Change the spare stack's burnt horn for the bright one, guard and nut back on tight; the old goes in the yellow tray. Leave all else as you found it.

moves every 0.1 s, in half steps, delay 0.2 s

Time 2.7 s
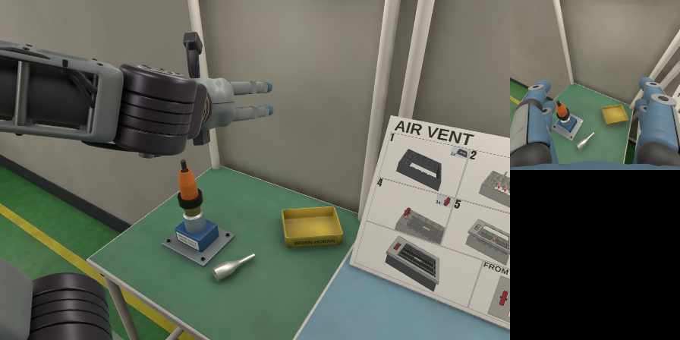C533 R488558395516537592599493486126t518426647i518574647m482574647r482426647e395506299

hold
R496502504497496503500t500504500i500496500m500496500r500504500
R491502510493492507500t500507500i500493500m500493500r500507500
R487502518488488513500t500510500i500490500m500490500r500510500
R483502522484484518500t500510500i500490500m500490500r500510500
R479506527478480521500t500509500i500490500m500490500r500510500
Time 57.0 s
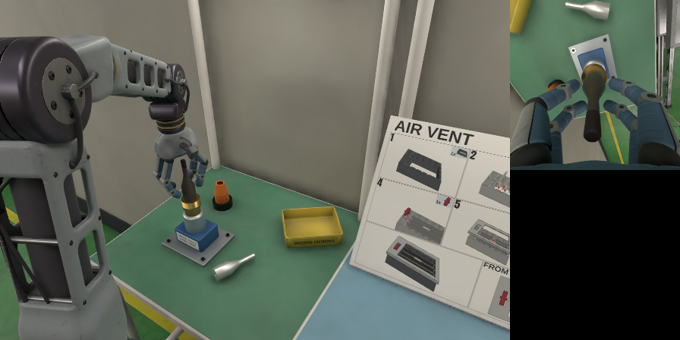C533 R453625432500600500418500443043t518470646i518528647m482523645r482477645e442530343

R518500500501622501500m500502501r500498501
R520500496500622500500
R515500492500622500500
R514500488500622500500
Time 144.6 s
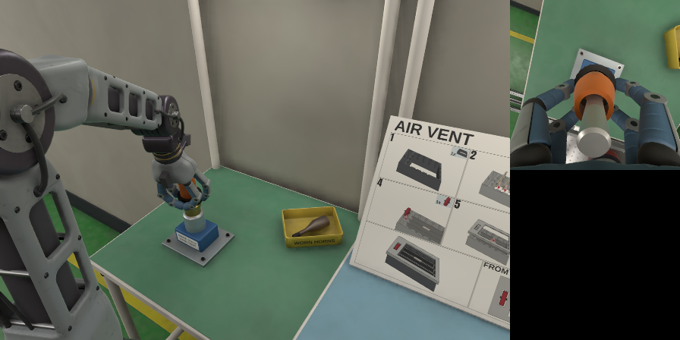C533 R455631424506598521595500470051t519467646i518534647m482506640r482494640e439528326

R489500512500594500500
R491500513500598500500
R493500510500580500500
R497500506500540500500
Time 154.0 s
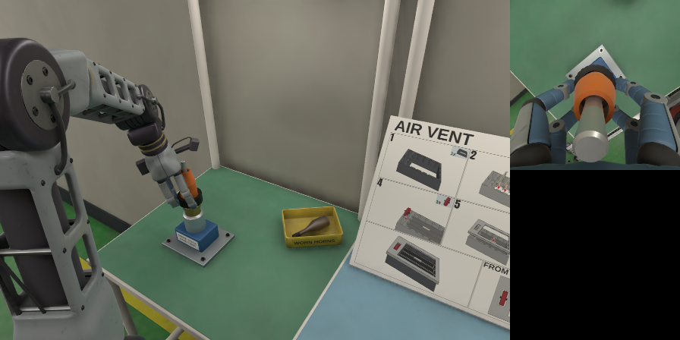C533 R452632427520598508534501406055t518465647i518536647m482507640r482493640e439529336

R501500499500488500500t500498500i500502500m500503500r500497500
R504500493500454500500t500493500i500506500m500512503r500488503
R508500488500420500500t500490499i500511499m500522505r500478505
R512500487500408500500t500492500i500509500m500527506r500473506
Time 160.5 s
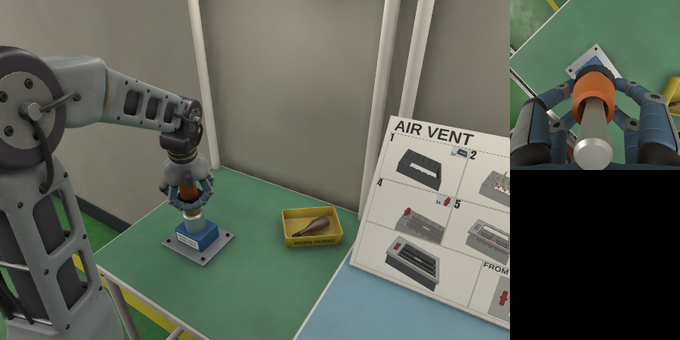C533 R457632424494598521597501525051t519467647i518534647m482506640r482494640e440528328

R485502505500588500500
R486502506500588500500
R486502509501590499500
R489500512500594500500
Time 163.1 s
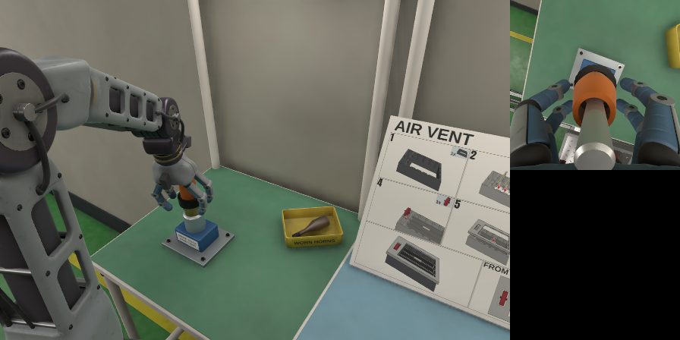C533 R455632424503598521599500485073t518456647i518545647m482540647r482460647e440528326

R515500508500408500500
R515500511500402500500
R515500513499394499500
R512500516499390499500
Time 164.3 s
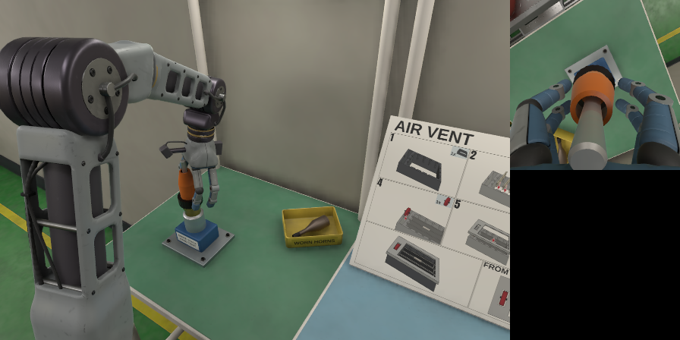C533 R459632432484598486434500575068t518458647i518542647m482541647r482459647e447534356

R479500505500382500500
R479500500500382500500
R480500495499384499500
R481500491499384499500
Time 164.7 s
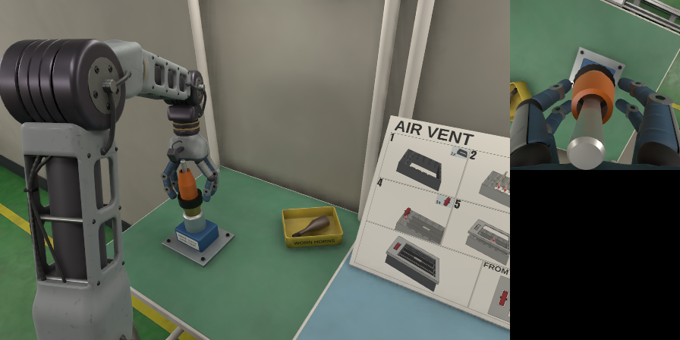C533 R456632433498598479400500509068t518458647i518542647m482541647r482459647e444535359

R482500490500382500500
R486500485499382501500
R489500482500382500500
R493500481500392500500
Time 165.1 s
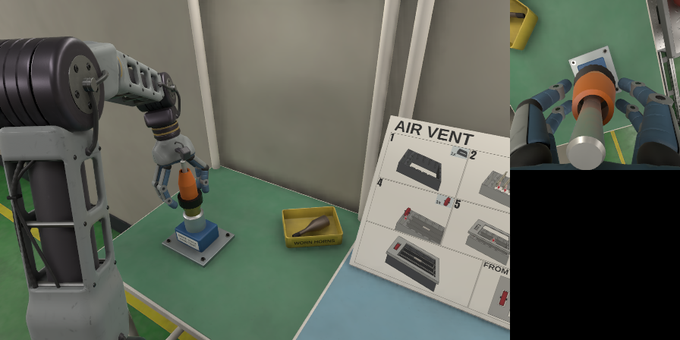C533 R452632432517598487437501422068t518458647i518542647m482541647r482459647e439532351

R496498486499432499500
R498500496500474500500
hold
hold
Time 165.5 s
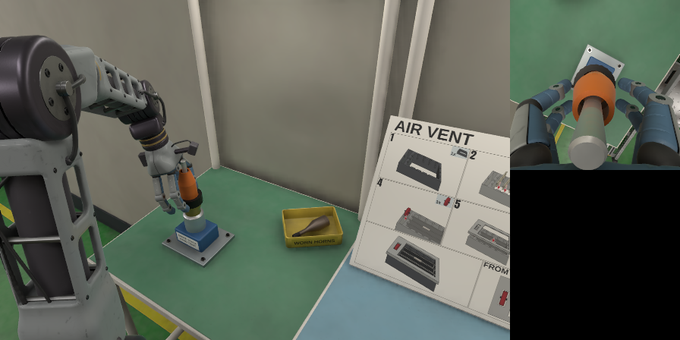C533 R451632429522598499493500400068t518458647i518542647m482541647r482459647e439530343

R501500501500504500500t500502500i500498500m500498500r500502500
R501500501500506500500t500505500i500495500m500495500r500505500
R500500500500506500500t500508500i500492500m500491500r500509500
R500500500500506500500t500510500i500489500m500489500r500511500
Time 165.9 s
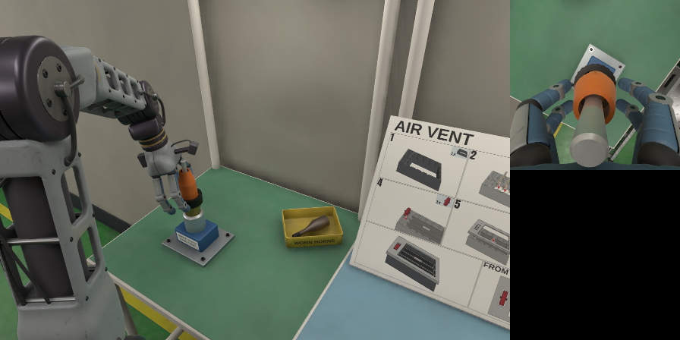C533 R451632429522598500495501400067t518459647i518542647m482541647r482459647e439530343

R500500500500506500500t500511500i500488500m500488500r500512500
R501500501500514500500t500501500i500498500m500499500r500501500
R503500508500554500500t500509497i500487497m500490497r500509497
R507500517500596500500t500518495i500475493m500480493r500519494
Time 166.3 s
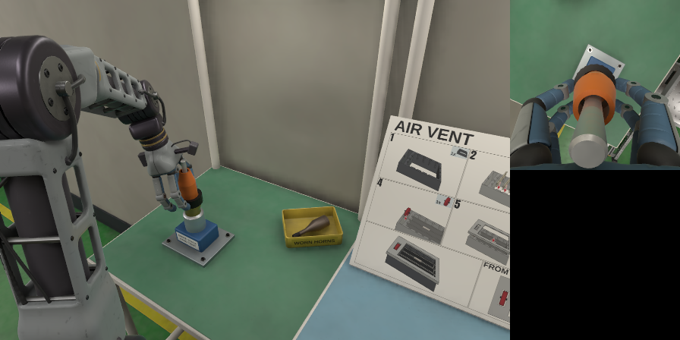C533 R451632429522598499490501400054t518466647i518535647m482530647r482470647e439530343

R511500518500616500500t500525492i500467489m500472489r500528490
R514500515500616500500m500480492r500521492
R515498511500604500500t500527492i500465488m500487495r500514495
R513498506500590500500m500494499r500506498
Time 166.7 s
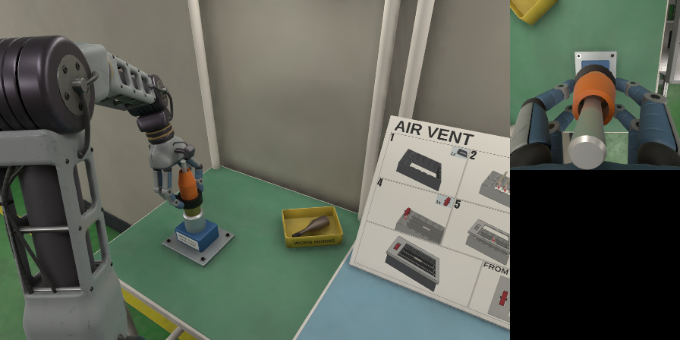C533 R453632432516598485429501430052t518466646i518534647m482508639r482491640e440533355

R513498504500582500500
R514498502500580500500
R513500501500578500500
R513498498500576500500
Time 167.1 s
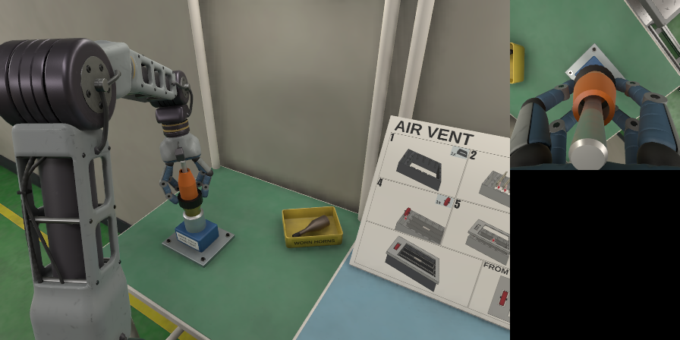C533 R455632433504598479402500481051t517467646i518534647m482506640r482494640e443535358

R496500499500482500500
R490500499
hold
hold
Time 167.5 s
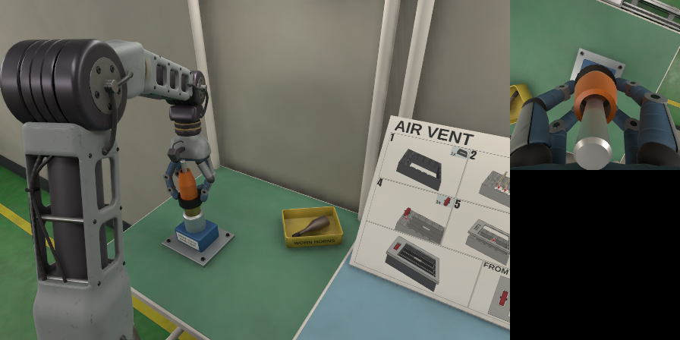C533 R457632433497598479401500512051t518467646i518535647m482505640r482493640e445535359

hold
R501500499500510500500t501531490i499459484m500489494r500511494
R504500498500520500500t501539484i499449475m500480487r500521487
R504500498500524500500t501540483i499448473m500478486r500522486
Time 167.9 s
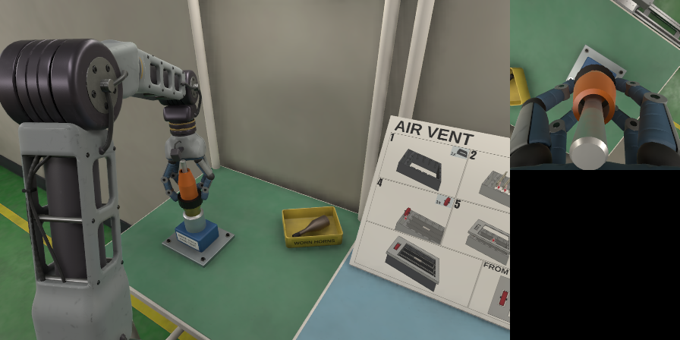C533 R456632433500598478400500503051t518467647i518534647m482505640r482493640e444535359

R504500498500526500500i499447473r500522486
R504500498500526500500i499447473
R503500497500528500500i499447473
R503500497500528500500i499447473
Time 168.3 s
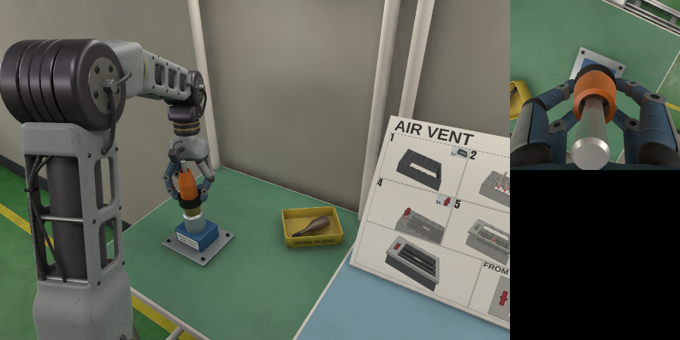C533 R457632433496598479402500521050t518468646i518534646m482504639r482494639e445535359

R504500498500528500500
R504500498500522500500
R500500500500500500500
hold
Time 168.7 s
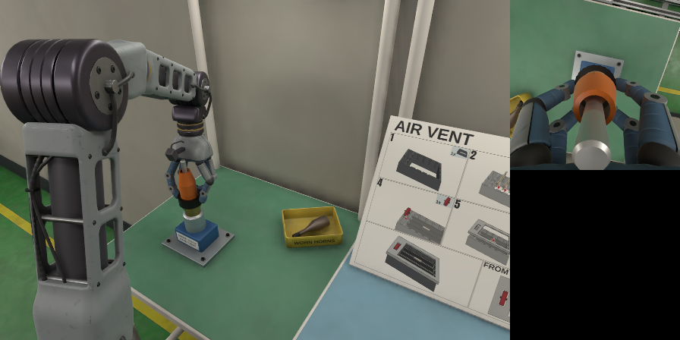C533 R458632433492598480407500537050t517468646i518534646m482504639r482494639e446535358

hold
Ri499447473
Ri499447473
Rt501537485i499449475m500480487r500521487
Rt500519495i499472493m500490495r500511495
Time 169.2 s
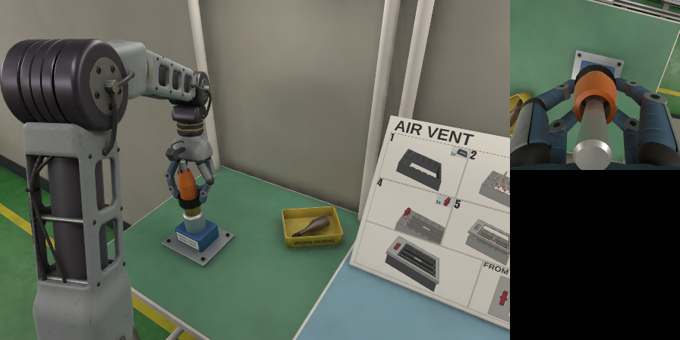C533 R458632433493598479406500534051t518468646i518534647m482504639r482494639e446535359

Rt500499500i500500501m500499500r500501500
Rm500501500r500499500
Ri500500499
Rt501500500i500500499m500500499r500500499
Rt500499500i500501500m500501500r500499500
Rt500495500i500504500m500506501r500494501
Rt500491500i500508500m500518505r500482505
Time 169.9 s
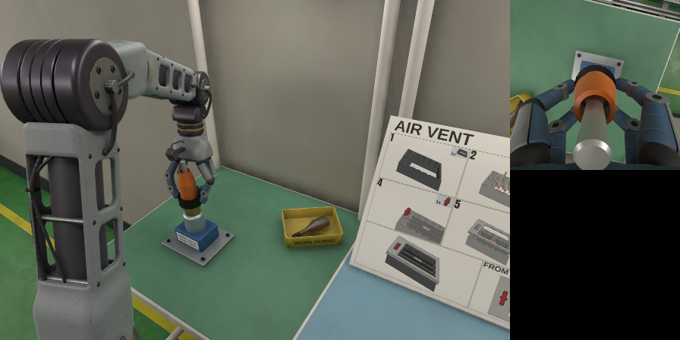C533 R458632433492598479406500535056t518465646i518537647m482507640r482492640e446535358

Rt500489500i500510500m500528506r500473506
Rt500489500i500511500m500531505r500471505
Rt500490500i500511500m500526503r500475502
Rt500490500i500511500m500520501r500480501
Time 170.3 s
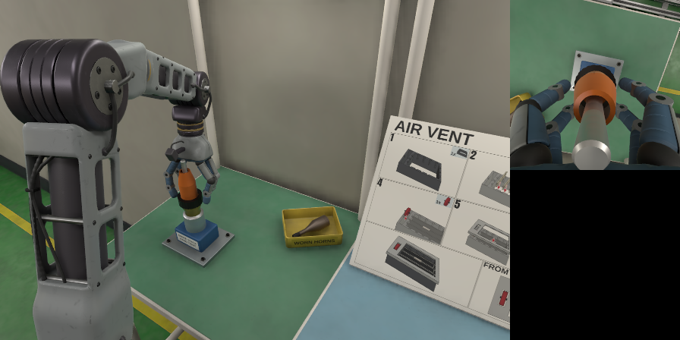C533 R458632433492598480406500535074t518455647i518545647m482526645r482473645e446535358

Rm500513500r500487500
Rm500508500r500492500
Rt501500500i500500499
Rt500502500
